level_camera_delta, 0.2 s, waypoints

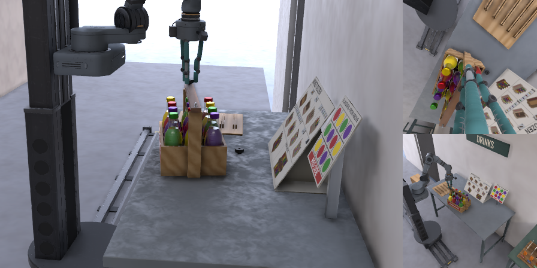R -30 417 1878, 0 100 0, 30 0 95, 29. Base. Camera 660, 1 31 95, 100 -3 0

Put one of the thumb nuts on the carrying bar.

R501500499500500500515 B500500500
